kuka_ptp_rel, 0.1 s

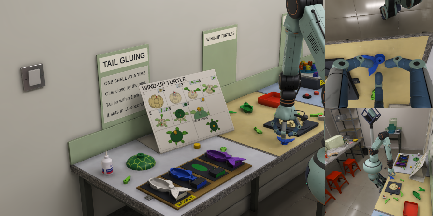R joints 46 31 132 25 13 -107, 227 -262 30, 1 0 -100, 80 61 1, 29, tips 0 -23 133, 19 12 133, -20 11 133. Torso joints 285. Base. Camera -163 1538 823, 45 -82 -34, -88 -47 -3

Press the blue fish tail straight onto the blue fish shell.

PTP_REL {A1 -0.14, A2 0.78, A3 -0.04, A4 1.29, A5 -0.69, A6 -1.18}
GRIP(29.5)
